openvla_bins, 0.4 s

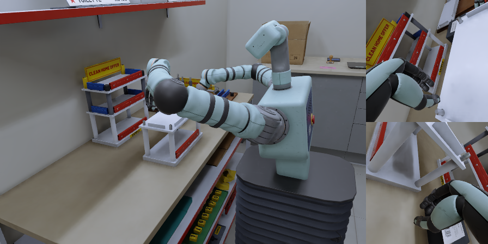R 52 -53 1449, -2 88 48, -90 19 -39, 16, tips 13 25 104, 18 53 105, 4 53 105. L -127 -64 1128, -6 91 42, 44 40 -80, 17, tips 13 -25 105, 18 -54 106, 4 -54 106. Base. Camera 1507, -5 -91 -40

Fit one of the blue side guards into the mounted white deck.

128 128 129 128 128 128 50 128 128 128 128 128 128 128 128 128 128 127 129 128 128 128 53 128 128 128 128 128 128 128 128 128 137 57 117
